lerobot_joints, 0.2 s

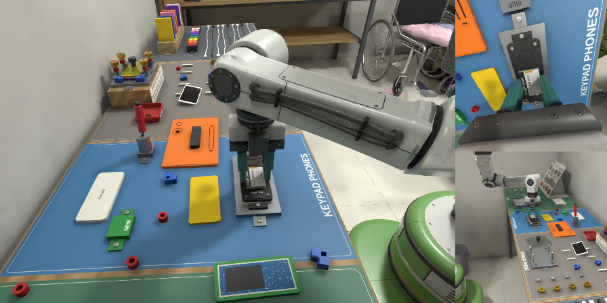R joints -93 48 108 120 -46 -98 -121, 616 70 843, 0 0 -100, -100 -1 0, 37. Torso joints 502. Base. Camera 660 476 1208, 1 -79 -61, -100 1 -4
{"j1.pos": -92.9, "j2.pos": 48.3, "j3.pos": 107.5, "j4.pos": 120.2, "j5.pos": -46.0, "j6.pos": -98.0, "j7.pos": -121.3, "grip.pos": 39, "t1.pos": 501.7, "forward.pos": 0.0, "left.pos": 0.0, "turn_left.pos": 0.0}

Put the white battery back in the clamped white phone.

{"j1.pos": -93.2, "j2.pos": 48.1, "j3.pos": 108.0, "j4.pos": 119.7, "j5.pos": -45.6, "j6.pos": -97.4, "j7.pos": -121.0, "grip.pos": 31, "t1.pos": 501.5, "forward.pos": 0.0, "left.pos": 0.1, "turn_left.pos": 0.0}
